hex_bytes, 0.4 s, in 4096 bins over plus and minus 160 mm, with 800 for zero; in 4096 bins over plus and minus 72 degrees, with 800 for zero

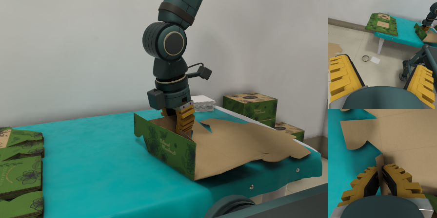R 34 211 588, 17 97 19, 60 5 -80, 0. L -140 32 -147, -34 39 85, 92 -5 39, 87. Camera 604, 0 28 96, 100 1 0

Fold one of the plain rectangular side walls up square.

8018558058F180483FFFF800800800800800800009
